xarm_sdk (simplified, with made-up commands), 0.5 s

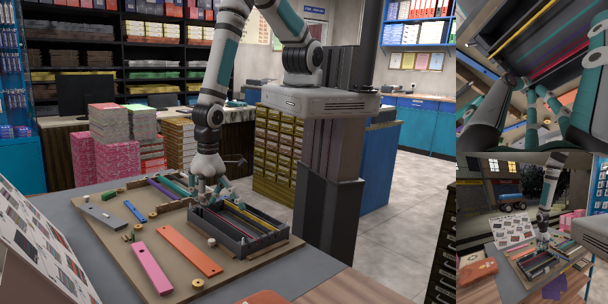R 458 212 79, 0 0 -100, 94 33 0, 13, tips 0 -15 147, 113 -37 129, 9 11 147, -9 11 147, -112 -37 129. Base. Camera 689 1080 485, -30 -91 -27, -95 31 2
arm.set_servo_cartesian([457.9, 212.4, 79.2, -179.9, 0.0, 109.5])
arm.set_gripper_position(69)
arm.move_thumb(0.0, -14.7, 146.6)
arm.move_index(112.6, -36.6, 128.9)
arm.move_middle(8.7, 11.4, 146.8)
arm.move_ring(-8.8, 11.2, 146.8)
arm.move_little(-112.4, -36.8, 129.4)
base.move(0.0, 0.0, 0.0)

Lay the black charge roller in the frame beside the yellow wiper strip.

arm.set_servo_cartesian([457.6, 212.3, 87.3, -179.9, 0.0, 109.5])
arm.move_thumb(0.0, -14.7, 145.7)
arm.move_index(112.4, -36.4, 129.3)
arm.move_middle(8.7, 11.7, 146.8)
arm.move_ring(-8.7, 11.8, 147.0)
arm.move_little(-111.7, -36.6, 129.8)
